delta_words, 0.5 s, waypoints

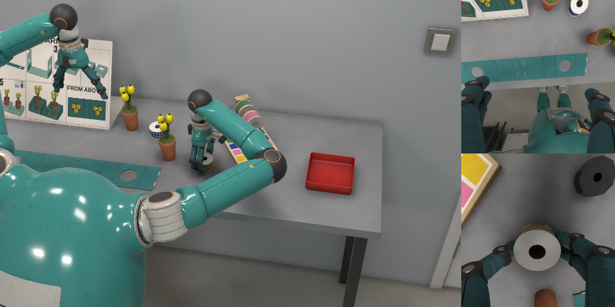R -111 1249 1376, 0 100 0, -41 0 -91, 49, tips 0 -35 145, 12 30 146, -12 32 146. L -457 983 1397, 0 100 0, 95 0 -32, 126, tips 0 75 145, 12 -74 147, -12 -74 147. Base. Camera 1272, -1 66 75, 100 2 0

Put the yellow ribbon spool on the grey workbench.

R tipaway 0 open 25t500484500i500517500m500516500 L right 0 B500500500
